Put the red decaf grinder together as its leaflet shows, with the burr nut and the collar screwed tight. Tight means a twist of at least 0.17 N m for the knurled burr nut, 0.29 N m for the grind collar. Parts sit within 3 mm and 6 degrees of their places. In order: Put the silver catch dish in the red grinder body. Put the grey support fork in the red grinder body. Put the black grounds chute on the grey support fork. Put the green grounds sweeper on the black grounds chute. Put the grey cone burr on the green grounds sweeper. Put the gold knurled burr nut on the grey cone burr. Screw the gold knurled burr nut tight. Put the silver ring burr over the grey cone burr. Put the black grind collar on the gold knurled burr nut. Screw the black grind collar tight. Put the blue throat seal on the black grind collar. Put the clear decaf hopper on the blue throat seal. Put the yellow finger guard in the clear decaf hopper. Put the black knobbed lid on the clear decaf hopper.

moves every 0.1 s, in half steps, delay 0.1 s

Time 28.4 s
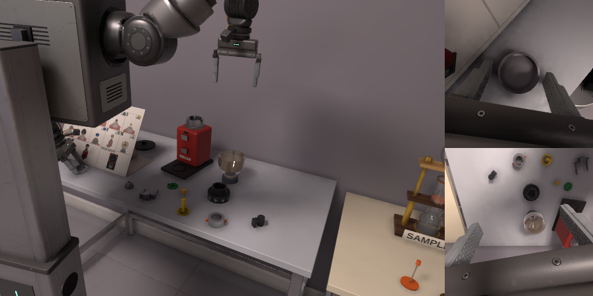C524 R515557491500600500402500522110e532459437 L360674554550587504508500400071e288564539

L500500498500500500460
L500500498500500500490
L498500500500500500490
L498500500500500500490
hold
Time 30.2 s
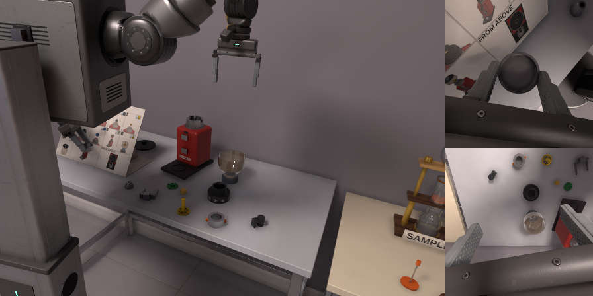C524 R515557491500600500402500522110e532459437 L371645555550587505508500400054e286548545

L582424507500490500500e555468539
L586428506500484500500e567468541
L590436504500482500500e581470541
L596444502500482500500e591472540
L604458496500482500500e607482536
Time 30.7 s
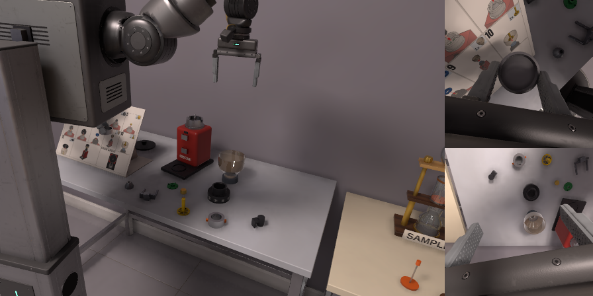C524 R515557491500600500402500522110e532458437 L392626557549587509519500402054e302540555

L606478490500480500500e617492530
L604504486500480500500
L602526484500480500500
L598546486500482500500
L592560492502482500500
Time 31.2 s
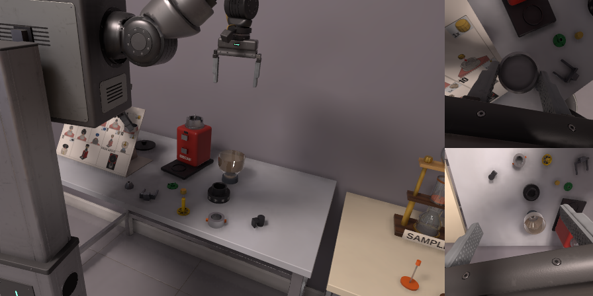C524 R515557491500600500402500522110e532459437 L419623555546587517535500406054e331540561

L586568500502480498500
L584572506500480498500
L580574515500480500500
L578574521502482500500
L576574525502484500500
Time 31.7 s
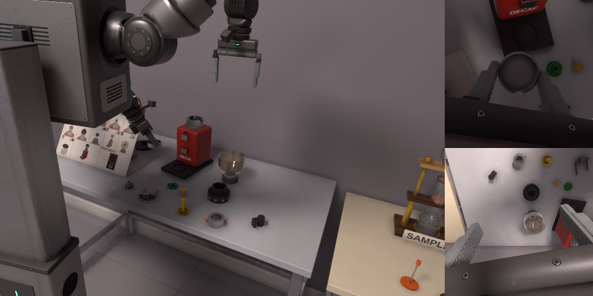C524 R515557491500600500402500522110e532459437 L443640555543587525551500414054e357555555

L574572527502486498500
L566566525500490498500
L554558523
L536544519
L518528514502500500500
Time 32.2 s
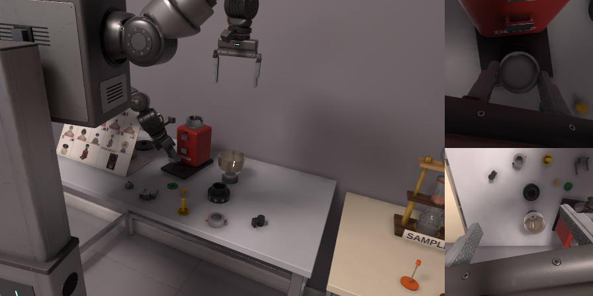C524 R515557491500600500402500522110e532459437 L461658561540587529559499420054e378567541

L506514508
hold
hold
hold
hold
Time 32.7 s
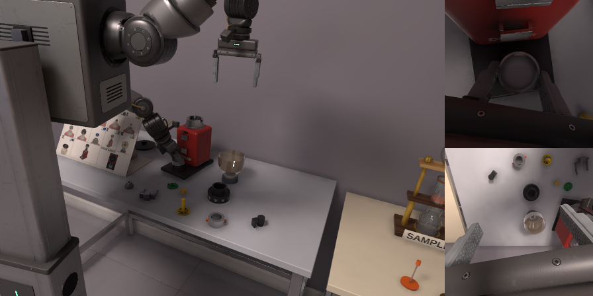C524 R515557491500600500402500522110e532459437 L464662563540587530559500420054e382569537

L500510502
L500520506
L502526506
L502522506
L502514502
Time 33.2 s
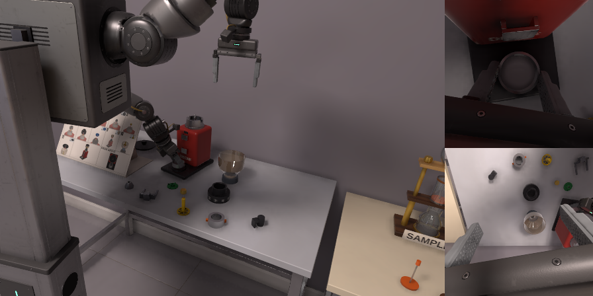C524 R515557491500600500402500522110e532459437 L464666564540587530559500419054e384571534

hold
hold
hold
L498500502498500502500
L498502502
L500504500
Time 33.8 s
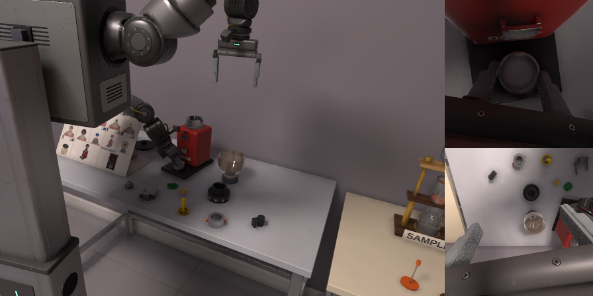C524 R515557491500600500402500522110e532459437 L464667564540587529559500420054e385572532

L500508498
L500510498
L500510500
L500506500
L500500500
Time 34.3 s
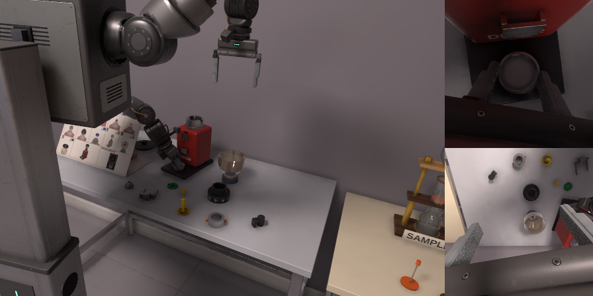C524 R515557491500600500402500522110e532459437 L464669564540587529559500420054e387573530

hold
L500500500
hold
hold
hold
L498500500500500500512
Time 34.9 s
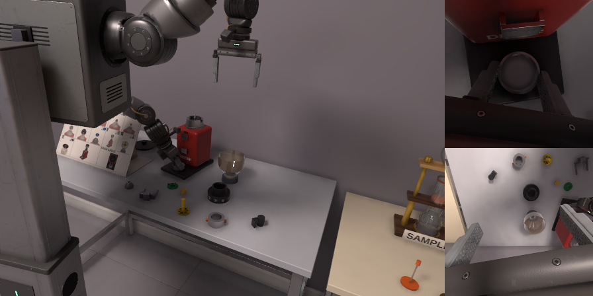C524 R515557491500600500402500522110e532459437 L465669564540587529559500420054e387573530

hold
L500500500
hold
hold
hold
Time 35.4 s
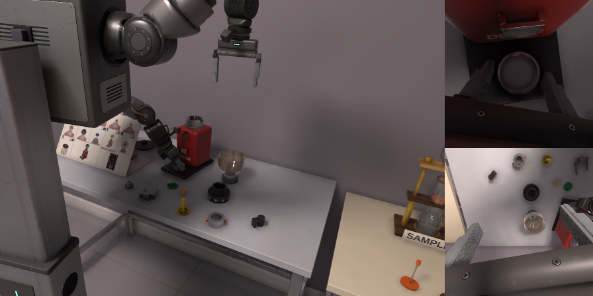C524 R515557491500600500402500522110e532459437 L465669564540587529559500419066e387573530

R504504500504494498500
R510510502512486498500
R518518502522472498500
R526526500532460497500
R530530497536456499500e550596405
R528528499536456503500e530586401
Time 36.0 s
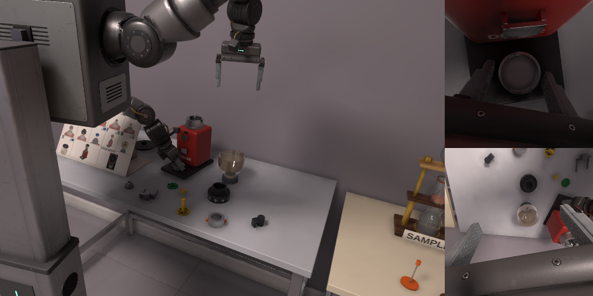C524 R518560492500599514400500504110e539468427 L464669564540587529559500419066e387573530

R524528502536456503500e516582402
R518528504536454505500e506578406
R514528504536454509500
R516540504532460513500 L498500500
R512558506530468517500
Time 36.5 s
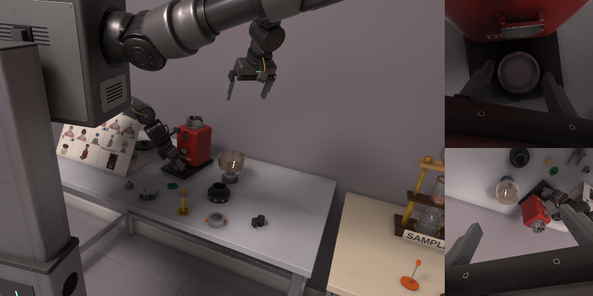C524 R524568492483589543407500463110e543489403 L464669564540587529559500420066e387573530

R504576510524478520500
R494590516520490520500
R488596520516496518500
R484598520516498518500
R484598518516498520500
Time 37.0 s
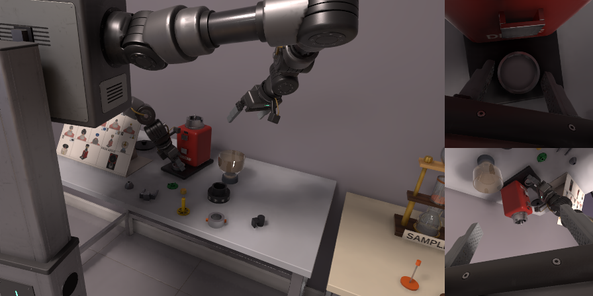C524 R525587496461573556415495447110e547503402 L464669564540587529559500420066e386573531

R486598518516500520500
R486596514508500514500
R484590510496500502500
R482582506476500484500
R480576498455500465500
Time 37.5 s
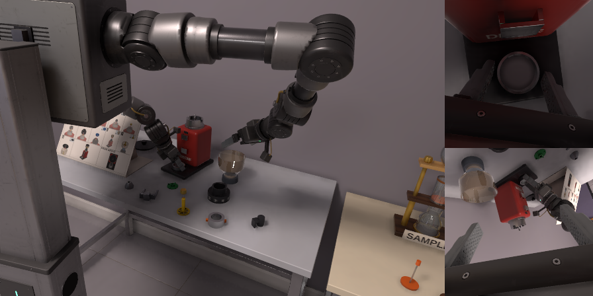C524 R521612500452563561417490445110e554519415 L465669564539587529559500420066e386573531

R482568492441500453500
R484564488435500447500
R490556488439500451500
R494546490445500455500
R496532494457500465500e484564628
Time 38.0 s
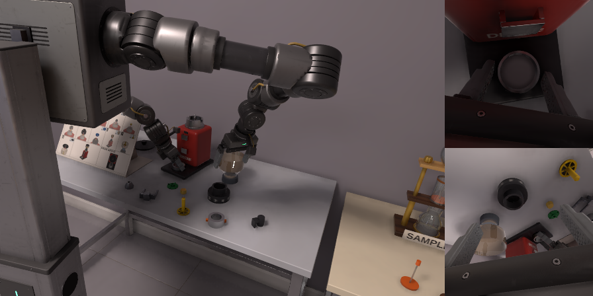C524 R517630498481596523414495449110e556535434 L464669564540587529559500420066e386573530

R496518496472500475500e484538598
R498510496484500486500
R500504496492500494500
hold
hold
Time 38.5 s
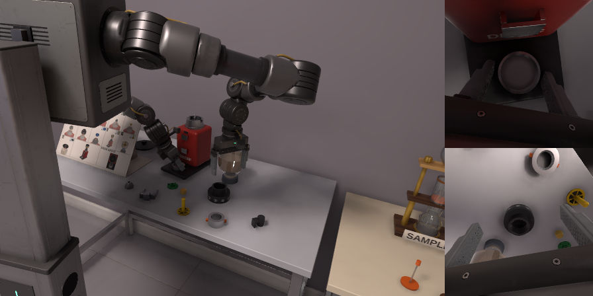C524 R516635497500600500414500449110e553545455 L464669564540587529559500419066e386573530

L500498500
L494490498
R496498500 L488478494
R490496502 L478460486498500502500
R480494506500502500497e496498520 L468442481
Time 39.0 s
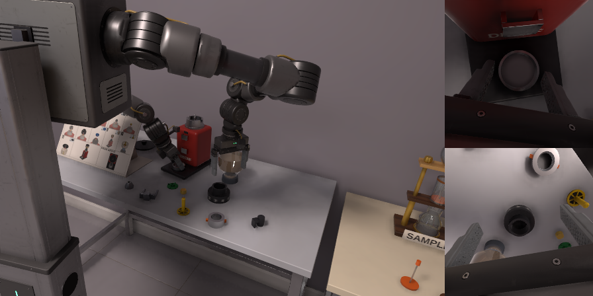C524 R516635497500600500414500449110e553545455 L463667563539587529559500420066e384572533

R458494515498504498500e489498552 L450426477496500504500
R438498521494508496500e478498588 L434420477492500508500
R420502527486516492492e456504629 L424418479492500510500
R409504532480522490489e435498655 L420422479492500510500
R401506534478526490500e417486664 L414426478492500510500
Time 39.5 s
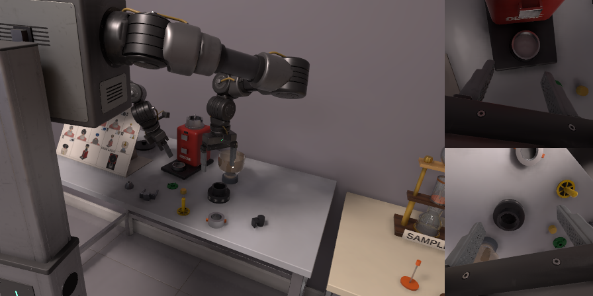C524 R504635501502600495411500455101e549545472 L450649558535590526560500420066e368561549

R403510532478526490496e405478652 L410432478490500512500
R403518530478528492500e396478634 L406434480490500512500
R405524530476528492495e390484616 L404438480492500512500
R409530530476526494500e394504590 L400444482492500510500
R409536530476526496496e395524570 L396450482492500510500e432446521
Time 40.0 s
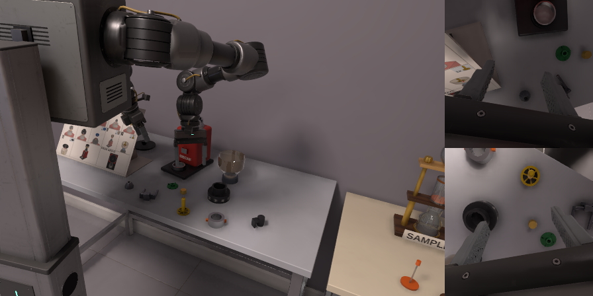C524 R479639510506597474403500478087e524541509 L427631552527594520559500420066e352549558

R408542526478528498500e401538552 L394454486492500512500e434426523
R406548522478528498494 L392454486490500512500e434416517
R408552518478524500500 L392454490490500512500
R414552514482520500500 L392454492490500512500e420436503
R426550509490512500500 L394452496492500512500e420438499
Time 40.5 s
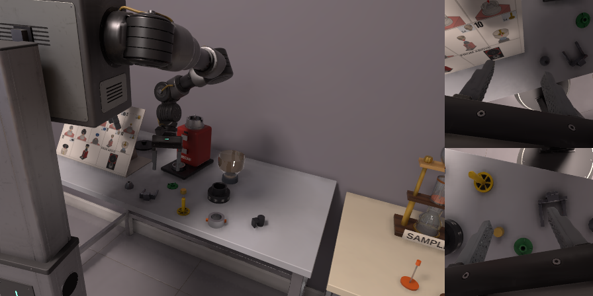C524 R456650516500589454400500501077e497551523 L400618549519597514559500420066e334532562

R438546507 L394450500492500512500e416434492
R460536503 L394450504492500510500e414426482
R478524498 L394450506490500510500e410428474
R492514498 L392454504490500512500e407444468
L394452508492500512500
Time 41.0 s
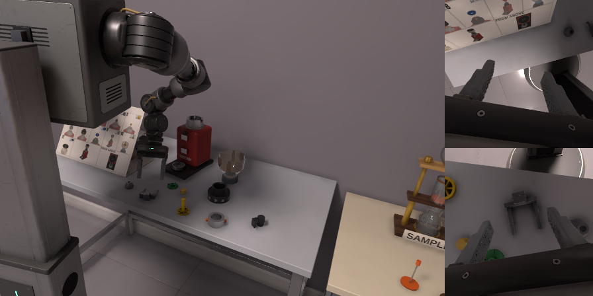C524 R442661517497586449400501506077e481561524 L373606549511599508559500419066e311515559

L392458508492500510500e409456456
L390460508492500510500e413450450
L398466508492500510500e425462451
R500500498 L414476506494500508500e433482455
L440486505496498504500
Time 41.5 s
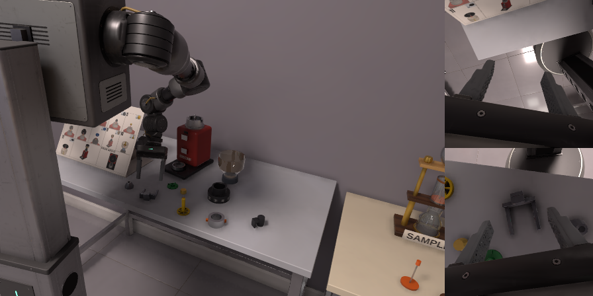C524 R441661518497586450400500506077e481561524 L345595551502600502559500419066e288503548

L464496505
L484500502
R502500500 L494502500
hold
hold
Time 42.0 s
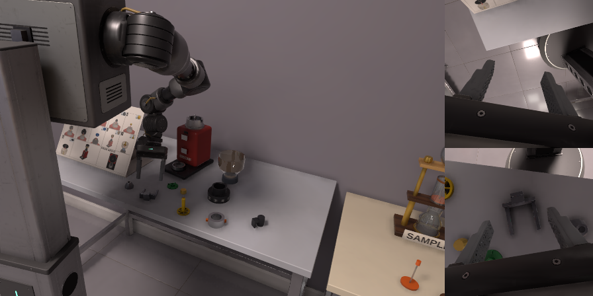C524 R442661518497587450400500506077e481561524 L336593552501600500560500420066e280503542

hold
R498508496
R498518490
R498534480
R498544474
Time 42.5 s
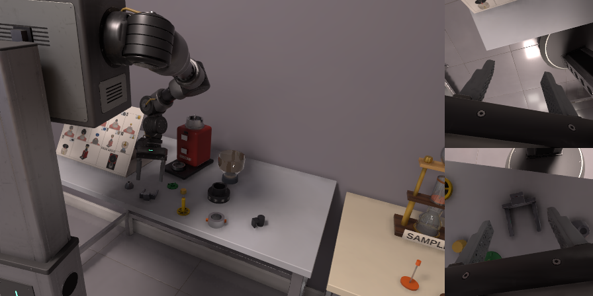C524 R441663517497586450400500506077e481562524 L336593552500600500560500420066e280503542

R497548472
R498544474
R498536480
R500524486
R502512494
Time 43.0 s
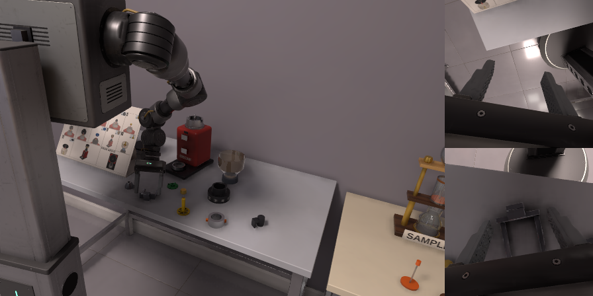C524 R441674510497586450400500506077e478571520 L336593552500600500560500420066e280503542

hold
R500500500
hold
R500500498500500502460
R500500498500500502460
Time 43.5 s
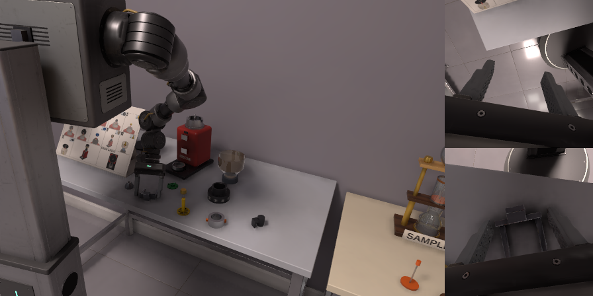C524 R441675510497587450400500506077e478572519 L336593552500600500560500420066e280503542

R500500500500500500460
hold
R500500500500500500460
R500500500500500500490
R500500500500500500490
R500500500500500500490
hold
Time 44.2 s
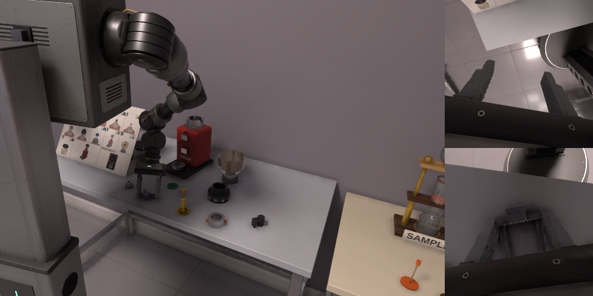C524 R441675510497586450400500506059e478572519 L336593552500600500560500420066e280503542

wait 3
R500488500
R502478500500498500500
R508474508500484500500
R516476516500468500500e472468523
R525474528500450500500
R533474539500438498500
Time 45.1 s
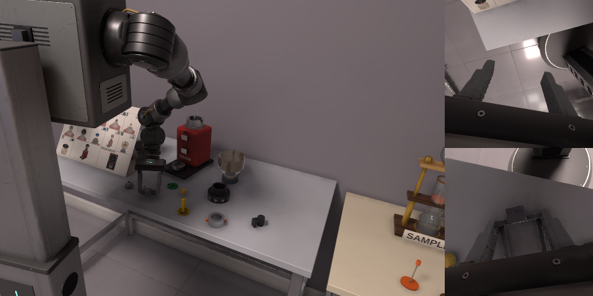C524 R442671511502587450400499495059e478568522 L336593552500600500560500420066e280503542

R535474547500430498500 L500500500
R537472551500424498500
R537470555500422500500
R535470557500420500500e452454517
R531468557502422500500e464460517
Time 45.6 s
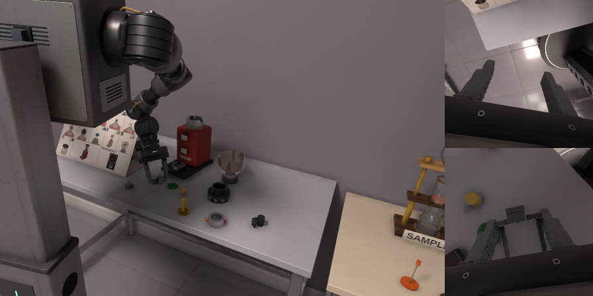C524 R451664523531587461422499438059e463558528 L336593552500600500560500420066e280503542

R527468558502424498500e480464510
R525468558500424498500e496472508
R523468558500422500500e506472510
R525468560500422500500e528472507
R523468562500422500500e534470507
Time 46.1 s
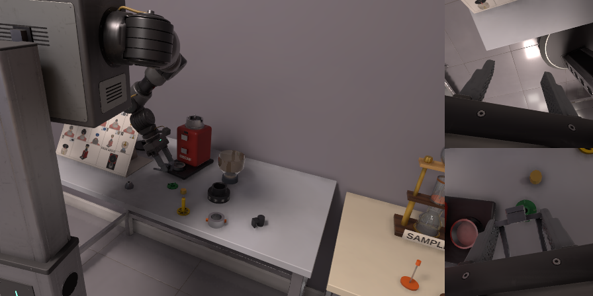C524 R458656538549587490481500402059e459548531 L336593552500600500560500420066e280503542

R523472562500422500500e540468507
R519474560500422500500e552470505
R517474562502422500500e574482499
R513478562502426502500e586488492
R511484558500432500500e588498486
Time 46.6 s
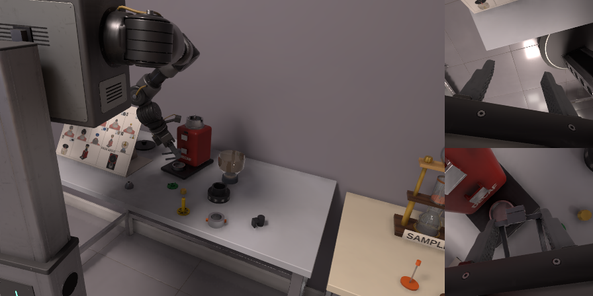C524 R464648554544587524549500413059e472542532 L336593552501600500560500420066e280503542

R509492550500442500500e582504483
R507500534500460502500e562508483
R506504524502476502500e542506487
R502504512502488502500e522508492
R500502504500496500500e508502498
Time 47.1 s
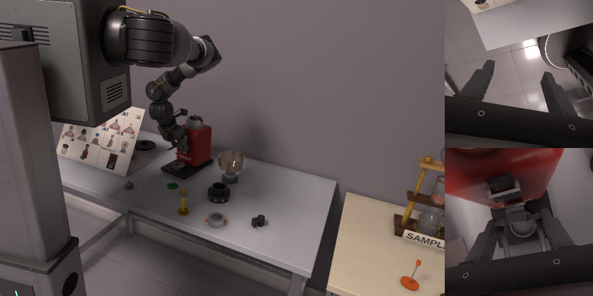C524 R466647566529587541582500442059e489542528 L336593552500600500560500420066e280503542

hold
hold
hold
R504502506
R508504512e510512494
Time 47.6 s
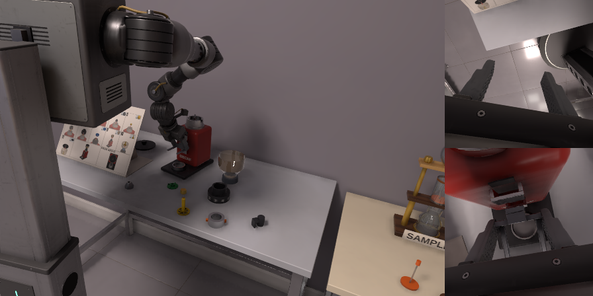C524 R466647566528587541583500444059e490542528 L336593552500600500560500420066e280503542

R510506514e514516492
R510506514e514516492
R506504510
hold
hold
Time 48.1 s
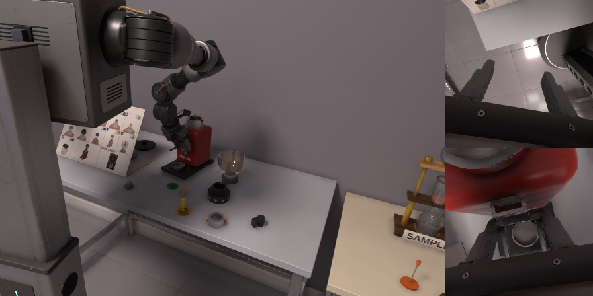C524 R468648569528587541582500443059e492545527 L336593552500600500560500420066e280503542

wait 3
R500502500
R498506500
R498510500
R500510500
R500510500
